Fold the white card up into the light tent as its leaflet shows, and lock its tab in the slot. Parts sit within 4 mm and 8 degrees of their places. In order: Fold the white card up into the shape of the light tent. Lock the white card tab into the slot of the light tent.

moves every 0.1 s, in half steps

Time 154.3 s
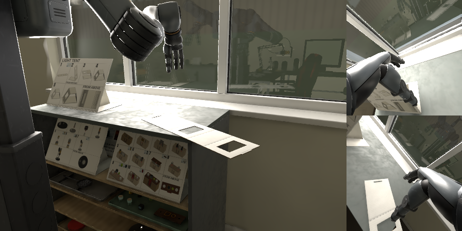C516 R500526509499600500516500599096t517487622i529606624m506607625r482607621e483498398 L438505576500600500483500401096t517513622i529394623m506393625r482393621e352424533

hold
B499500497
B498500490
B496500478
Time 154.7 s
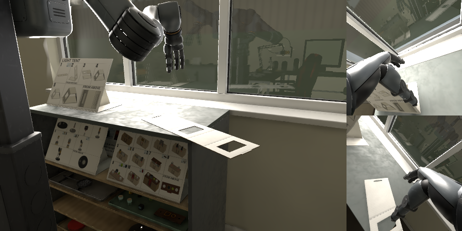C516 R501526507499600500517500598096t517487622i529606623m506607625r482607621e482498397 L440505575500600500482500402096t517513622i529394623m506393625r482393621e353424533

B494500467
R504500496 L504498496 B493500457
R504500494 B491500448
L504500496 B489501440
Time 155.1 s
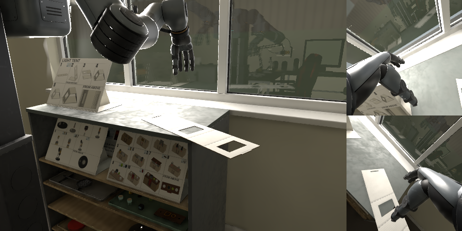C516 R510527487499600500530500595096t517487622i529606623m506607625r482607621e476498383 L458505563500600500469500405096t517513622i529394623m506393625r482393621e365424533

B488501434
B487501429
B486501425
B486501421
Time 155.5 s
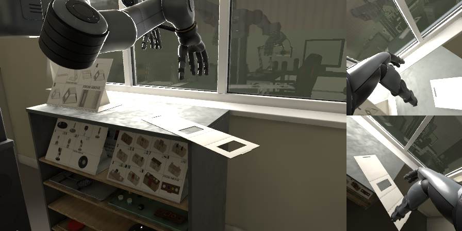C516 R516527454499600501550500587096t517487622i529606623m506607625r482607621e462498360 L483505539500600500449500414096t517513622i529394623m506393625r482393621e384424530

L500498498 B485501418
B485501418
R498498498 B485501419
R498498498 B486501423
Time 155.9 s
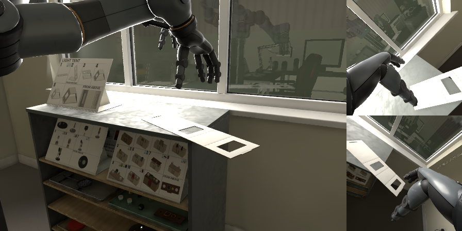C516 R515526415500600501570500572096t517487622i529606623m506607625r482607621e440498338 L503505506500600500430500429096t517513622i529394623m506393625r482393621e406424522

B487501427
B488501433
L498500504 B489501440
B490501448
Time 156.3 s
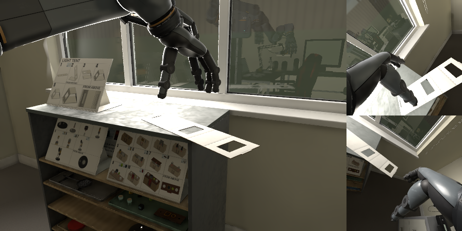C516 R508526386500600501582500557096t517487622i529606623m506607625r482607621e417498324 L514505477500600500417500444096t517513622i529394623m506393625r482393621e422424511

B492501456
R500500504 B493501466
L500500504 B495500476
L500502506 B497500487
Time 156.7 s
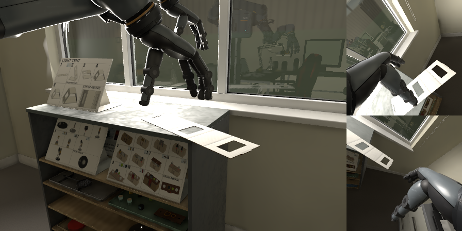C516 R502526372500600501587499549096t517487622i529606623m506607625r482607621e404498318 L516505463500600500412500452096t517513622i529394623m506393625r482393621e429424504

R500500504
L500502506
hold
hold
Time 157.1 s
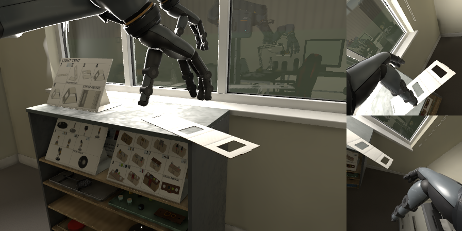C516 R502527372500600501587500549096t517487622i529606623m506607625r482607621e404498318 L516505463500600500412500452096t517513622i529394623m506393625r482393621e429424504

hold
hold
Lt511493502i501495498m500498500
Lt543468500i501488494m500490498r499495498
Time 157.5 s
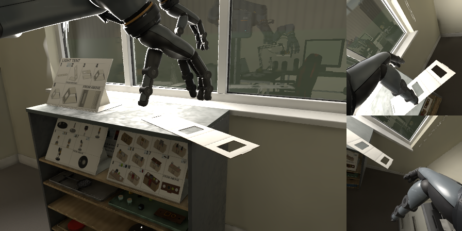C516 R502527372500600501587500549096t517487622i529606623m506607625r482607621e404498318 L516505463500600500412500452096t525508624i529391622m506392625r482393621e429424504

Lt559438484i503474484m500478494r499486495
Lt544416463i504468475m500467486r497473485
Lt500415454i503477481m500471484r497472481
Lt479444467i501490490m500482487r498481485
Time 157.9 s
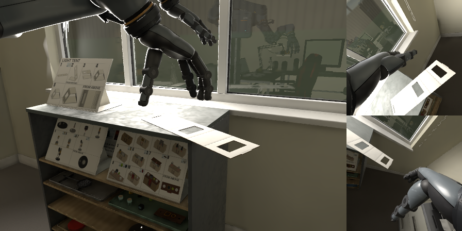C516 R502527372500600501587500549096t517487622i529606623m506607625r482607621e404498318 L516505463500600500412500452037t576412581i533361602m506355609r479363604e429424504

Li500496496m500489490r499491491
Li500497496r499495495
R500500502t500501501i500499501m500498500r500498500 Lt495497499
R511504511504500494500t500507502i499493501m500493500r501493500 L496504504490492501500i500497496
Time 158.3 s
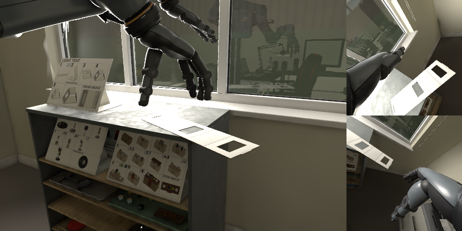C516 R502527373500600501587499549096t517489622i529604624m506606625r482605621e404498318 L516505463500600499412499452026t559397574i533360601m506348602r478355597e429424504

R524508522507500487500t500511501i499489501m500488500r501488500 L493510509476480500500
R530510530509500483500t500514501i499486500m500488500r501489500 L489514515460466501500t501500500i500497496
R532510532511500483500t500512500i499488500m500488500r501489500 L485518521446456502500
R532510532511500483500t500512500i499488500m500488500r501488500 L484520523440450502500
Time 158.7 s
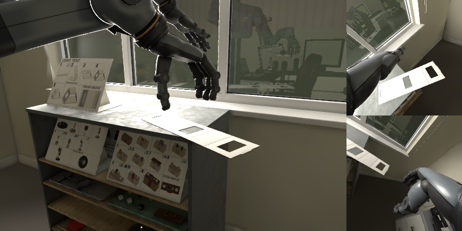C516 R509529379512599508586485548068t517504624i527588625m506590625r484590621e405502322 L514508465503594467429479433027t560397574i533360600m506348602r478355597e426429512

R530508530511500481500t500513500i499487500m500488500r501488500 L484518523438448502500
R528506528511500481500t500513500i499488500m500488500r501488500 L483514521440446502500t498500500
R528506528511500481500t500511500i499488500m500488500r501488500 L483512519440446504500
R528506526511498481500t500509500i499488500m500488500r501488500 L487510515440448504500t497499500i500498497
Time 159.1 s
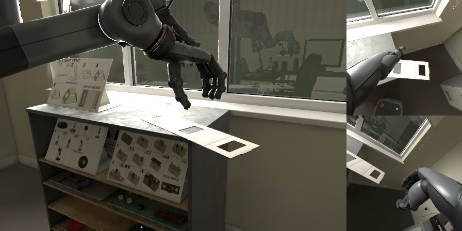C516 R516530386525595516583470547038t517519624i526572625m506574625r485574621e405507327 L511510468522572434459445427028t562399573i533360600m506348602r478355597e418437525

R526506526509498483500t500509500i500495500m500489500r501489500 L489512515440448504500t498499500
R526504528511500483500t500508500i500495500m500495500r500494500 L489512511438448504500
R526502526511500483500t500503500m500496500r500497500 L489510509438448504500t498499500i500497496
R524502524511500481500i500499500m500499500 L488508505440448506500t499500500e460538533
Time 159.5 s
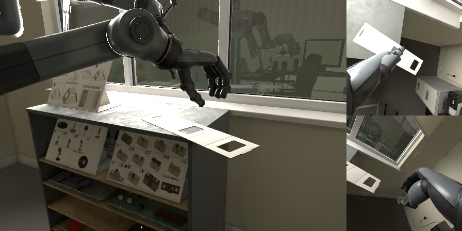C516 R522530392537590523578457544023t517527624i525566625m506566625r486566621e405512333 L510511470549539422487415449026t559397574i533361601m506348602r478355597e409447533

R524502522509500481500t500506498i500496499m500497499r500499500 L488508501438450506500e464534525
R522502523511500483500t500501500i500499500m500499500 L488508499438452504500t500500501e462540523
R522500525511500483500t500504499i500497499m500498499 L490508499438450504500
R520500523511500483500t500499500i500501500m500501500 L490508497438450504500
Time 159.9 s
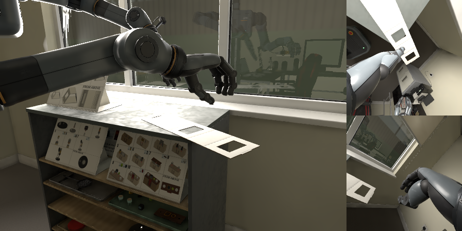C516 R528530397548582530572444540017t517530623i525563624m506564624r486565621e406516338 L509512470576508435503400492027t559397574i533360601m506348602r478355597e401455538

R520498523511500481500t500499500m500501500 L488506495436452505500
R518498523511500481500 L486506495436452503500
R518498521509500483500 L484508497436452503500
R515496519509500483500 L484508497436452505500
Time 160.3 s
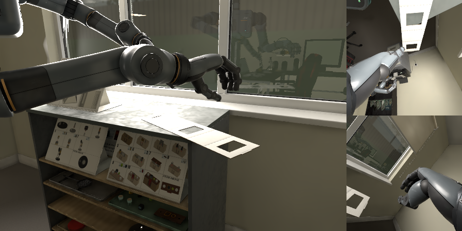C516 R532529402558573536564432536020t517528623i525564624m506565624r486565621e406518343 L507512471594487468501408540027t559397574i533360601m506348602r478355597e395463540

R515498519511500483500 L482508497436452505500
R515498519511500483500 L480508499438452502500
R513496519511500483500 L478512502438452504500
R511496519511500481500 L476512504438452504500
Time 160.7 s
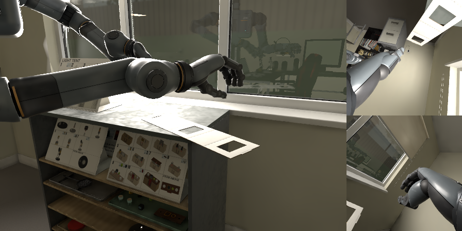C516 R535528407567562541554422530020t517528623i525564624m506565624r486565621e408520347 L503514473598486511483436575027t559397574i533360601m506348602r478355597e392471540

R509498517511500481500 L474512506438452502500
R509496515509500483500 L474512508438452502500
R509494515509500483500 L475512510436454503500
R507496516511498483500 L477510510436454501500
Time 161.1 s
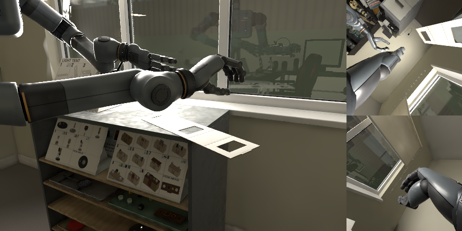C516 R538527410574550545543413524020t517528623i525564624m506565624r486565621e410521349 L497518477588504547455475586027t559397574i533360601m506348602r478355597e386485536

R505498516511498483500 L479508510438454500500
R505496514511500483500 L480508507436456499500
R505496514511500483500 L482506507436456497500e481556463
R503496512511500483500 L483504509435456495500e483552461
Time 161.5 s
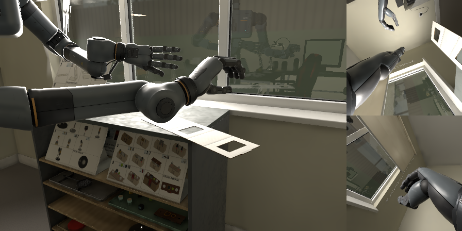C516 R539526414579536549532407517020t517528623i525564624m506565624r486565621e413522349 L492520479569532565428515568027t559397574i533360601m506348602r478355597e381498529

R503496512509500483500 L483502511435458495500e481550459
R501498512509500483500 L483502511435458493500e477550456
R499496512511500481500 L481500511435456491500e479548451
R499496510511498481500 L477502512437454490500e478544449
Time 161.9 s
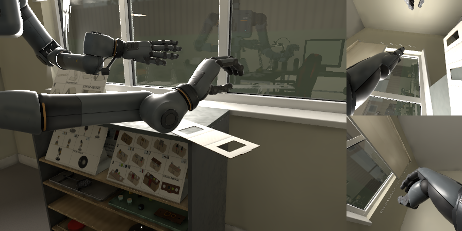C516 R539524416583521551519402510020t517528623i525564624m506565624r486565621e416522351 L488522482550561561414544527027t558397574i533360601m506348602r478355597e376509519

R499498508511498483500 L475504514437454492500
R497498508511500483500 L473504516439452492500
R495500510509500483500 L469504518441452490500
R495500508509500483500 L465508520445452490500
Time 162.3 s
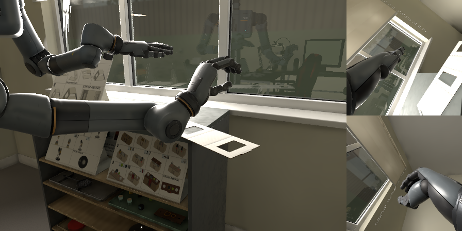C516 R538524418585507553506400503020t517528623i525564624m506565624r486565621e420523353 L481524486536583542417549473027t558397575i533360601m506348602r478355597e370518507

R492498507511500483500 L467510518451454493500
R492500507511500483500 L473508514460462495500e487518457
R492500507509500483500 L479506512472472496500e490512471
R494502506505498488500 L486504507486484499500e495508482
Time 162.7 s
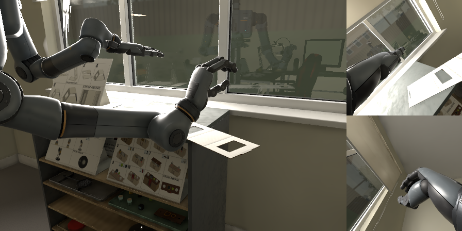C516 R536523419585492553494400495020t517528623i525564624m506565624r486565621e424523356 L475526488530592526430540441027t558397575i533360601m506348602r478355597e366522498

R498500504 L494500502496494500500e500504494
R500498500502500500500
L502500500500500500500
hold
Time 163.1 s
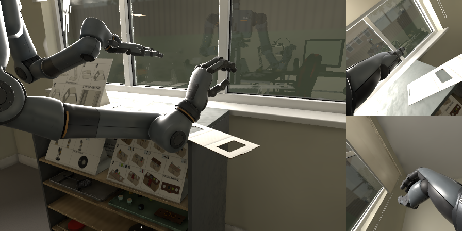C516 R536523420585491553493400494020t517528623i525564624m506565624r486565621e425523356 L475526489530592525431539439027t558397575i533360601m506348602r478355597e366523497

R500504500 L500504500
R500512500e504508496 L500510500e498510500
R500522500e502520496 L500520500e500522500
R500530500e500532498 L500530500e502532500
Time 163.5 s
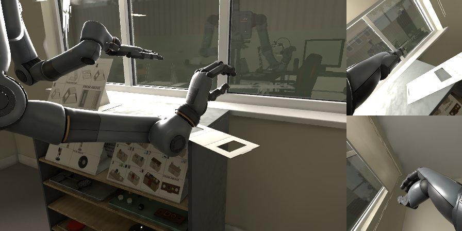C516 R536527419585491553493400494020t517528623i525564624m506565624r486565621e425525356 L475529489530592526431539440027t558397574i533360601m506348602r478355597e366525497

R500538500e500538500 L500538498e500538500
R500544500e502542502 L500546500e498540500
R500552500e504542504 L500552500e496542500
R500548500e502542502 L500548500e498542500
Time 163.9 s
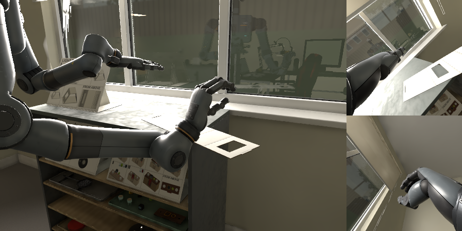C516 R536537419585491553493400494020t517528623i525564624m506565624r486565621e426534356 L475540488530592526431539440027t558397574i533360601m506348602r478355597e366533497

R500540502e500542500 L500542500e500542500
R500542500e500542500 L500542500e498542500
R500542500e500542500 L498540500e500542500
R500540500e500542500 L498540500e500542500
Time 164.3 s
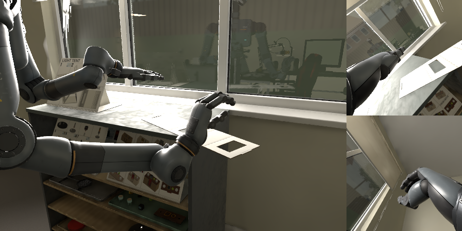C516 R536546420585491553493400494020t517528623i525564624m506565624r486565621e426543356 L475548488530592526431539440027t558397574i533360601m506348602r478355597e366542497

R500542500e500542500 L500542500e500542500
R500540500e500542500 L500542500e500542500
R500540500e500542500 L500540500e500542500
R500540500e500542500 L500540500e500542500
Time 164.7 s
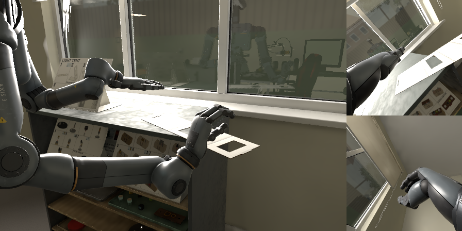C516 R537555420585491553493400494020t517528623i525564624m506565624r486565621e426552356 L475558488530592526431539440027t558397575i533360601m506348602r478355597e366552497

R500542500e500542500 L500542500e500542500
R500544500e500542500 L500542500e500542500
R500542500e500542500 L500540500e500542500
R500540500e500540500 L500540500e500542500
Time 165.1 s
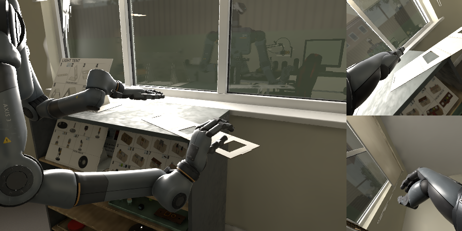C516 R537564420585491553493400494020t517528623i525564624m506565624r486565621e426561356 L475567488530592526431539440027t558397575i533360601m506348602r478355597e366561497

R500540500e500540500 L500542500e500540500
R498540500e500540500 L500542500e498540500
R500540500e500540500 L500540500e500540500
R500540500e500542498 L500538500e500542500
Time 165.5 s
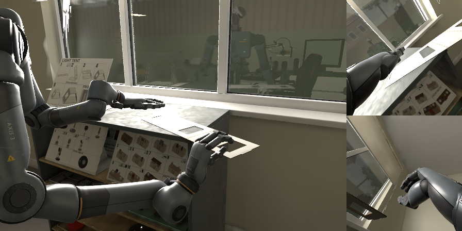C516 R537573420585491553493400494020t517528623i525564624m506565624r486565621e426570356 L475576488530592526431539440027t558397575i533360601m506348602r478355597e366569497

R500540500e500542500 L500540500e500542500
R500540500e498542500 L500540500e500540500
R500540500e500542500 L498540500e500540500
R500538500e500542498 L500538500e500542500
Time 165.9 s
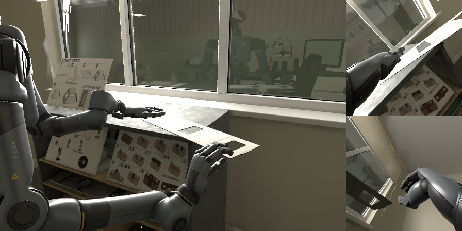C516 R537582420585491553493400494020t517528623i525564624m506565624r486565621e426579356 L475584488530592526431539440027t558397575i533360601m506348602r478355597e366578497

R500534500e498542496 L500534500e502542500
R500526500e496538496 L500526500e504538502
R500516500e496524498 L500516500e502524502
R498508500 L500508500
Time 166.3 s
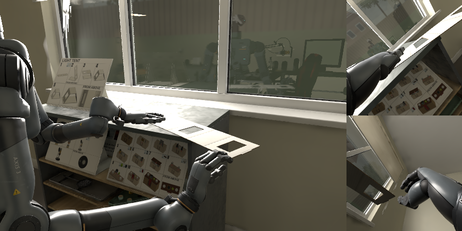C516 R537586420585491553493400494020t517528623i525564624m506565624r486565621e425587356 L475589488530592526431539440027t558397575i533360601m506348602r478355597e366586497

hold
hold
hold
R519500513 L504518502
R538498525498500500500 L510532501
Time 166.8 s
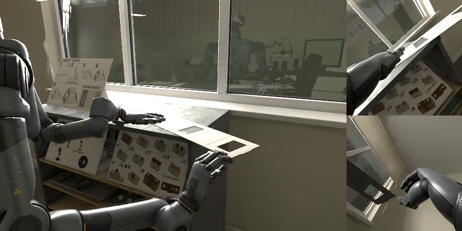C516 R538586420585491553493400494020t517528623i525564624m506565624r486565621e427587357 L475590488530592526431539440027t558397575i533360601m506348602r478355597e366586497

R546498533 L508532501
R544502533 L504524500
R542500533500500500500 L500520500
R542500533 L498520500
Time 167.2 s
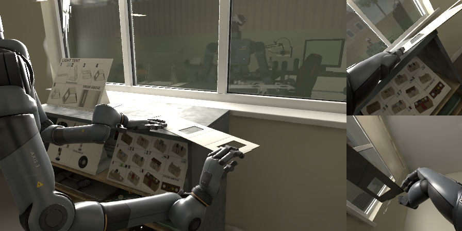C516 R547586428584491553493400495020t517528623i525564624m506565624r486565621e437586364 L476596489530592526431539440027t558397575i533360601m506348602r478355597e365586496

R544500533 L500520500
R540502531 L500520500
R525500518 Li500498498
Li500499498r500499499
